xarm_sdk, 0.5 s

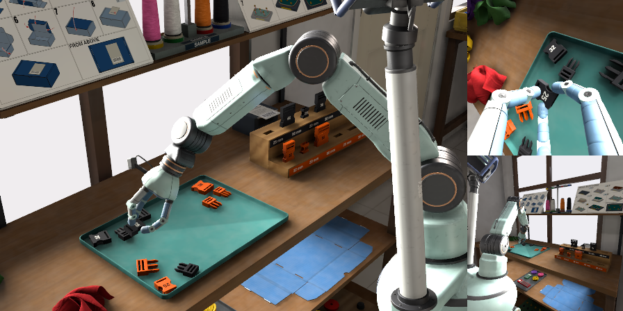R 507 406 70, 21 57 -80, -1 -81 -58, 27, tips 0 -17 144, 22 8 146, -23 8 146. Base. Camera -492 1137 879, 61 -65 -46, -73 -68 -1
arm.set_servo_cartesian([506.9, 405.5, 70.2, -144.0, -9.6, -7.3])
arm.set_gripper_position(160)
arm.move_thumb(0.0, -16.9, 143.8)
arm.move_index(21.7, 8.0, 145.6)
arm.move_middle(-22.6, 8.1, 145.7)
base.move(0.0, 0.0, 0.0)

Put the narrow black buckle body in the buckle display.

arm.set_servo_cartesian([517.0, 270.1, 106.4, -161.7, -32.3, 15.1])
arm.set_gripper_position(70)
arm.move_thumb(0.0, -16.8, 143.8)
arm.move_index(9.8, 6.1, 141.6)
arm.move_middle(-11.6, 7.1, 141.7)
base.move(-0.1, 0.2, 0.0)
